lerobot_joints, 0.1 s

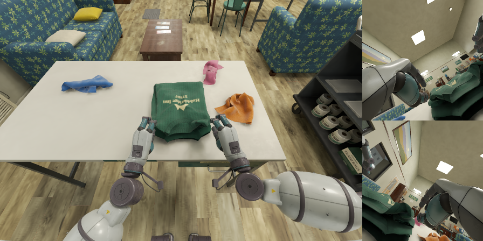R joints 46 63 -79 134 -73 -66 109, 525 -143 909, 85 19 -48, 47 11 88, 18, tips 21 39 153, 30 78 155, 6 77 154. L joints -3 25 -21 135 -76 -26 83, 515 120 909, 87 -10 -48, -48 5 -88, 18, tips 21 -39 153, 30 -77 155, 6 -77 155. Torso joints 472. Base. Head 0 55. Camera 193 0 1422, 57 0 -82, 0 -100 0
{"right_j1.pos": 45.9, "right_j2.pos": 63.1, "right_j3.pos": -79.0, "right_j4.pos": 134.4, "right_j5.pos": -72.7, "right_j6.pos": -66.0, "right_j7.pos": 108.9, "right_grip.pos": 15, "right_thumb_x.pos": 21.3, "right_thumb_y.pos": 39.0, "right_thumb_z.pos": 153.0, "right_index_x.pos": 29.7, "right_index_y.pos": 77.5, "right_index_z.pos": 154.6, "right_middle_x.pos": 5.8, "right_middle_y.pos": 77.4, "right_middle_z.pos": 154.3, "left_j1.pos": -2.9, "left_j2.pos": 24.9, "left_j3.pos": -21.2, "left_j4.pos": 135.3, "left_j5.pos": -76.1, "left_j6.pos": -25.9, "left_j7.pos": 82.8, "left_grip.pos": 15, "left_thumb_x.pos": 21.1, "left_thumb_y.pos": -38.7, "left_thumb_z.pos": 153.3, "left_index_x.pos": 29.7, "left_index_y.pos": -76.9, "left_index_z.pos": 154.7, "left_middle_x.pos": 6.1, "left_middle_y.pos": -77.4, "left_middle_z.pos": 154.6, "t1.pos": 471.7, "forward.pos": 0.0, "left.pos": 0.0, "turn_left.pos": 0.0, "pan.pos": 0.0, "tilt.pos": 55.0}

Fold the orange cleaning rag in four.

{"right_j1.pos": 46.3, "right_j2.pos": 63.6, "right_j3.pos": -78.8, "right_j4.pos": 135.1, "right_j5.pos": -71.1, "right_j6.pos": -65.1, "right_j7.pos": 108.3, "right_grip.pos": 15, "right_thumb_x.pos": 20.9, "right_thumb_y.pos": 38.6, "right_thumb_z.pos": 153.5, "right_index_x.pos": 29.6, "right_index_y.pos": 77.6, "right_index_z.pos": 154.6, "right_middle_x.pos": 5.8, "right_middle_y.pos": 77.4, "right_middle_z.pos": 154.2, "left_j1.pos": -2.7, "left_j2.pos": 25.7, "left_j3.pos": -21.0, "left_j4.pos": 135.4, "left_j5.pos": -74.1, "left_j6.pos": -26.1, "left_j7.pos": 81.9, "left_grip.pos": 15, "left_thumb_x.pos": 21.3, "left_thumb_y.pos": -38.0, "left_thumb_z.pos": 153.7, "left_index_x.pos": 29.7, "left_index_y.pos": -77.3, "left_index_z.pos": 154.8, "left_middle_x.pos": 6.2, "left_middle_y.pos": -78.0, "left_middle_z.pos": 154.7, "t1.pos": 471.7, "forward.pos": 0.2, "left.pos": 0.0, "turn_left.pos": 0.0, "pan.pos": 0.0, "tilt.pos": 54.9}
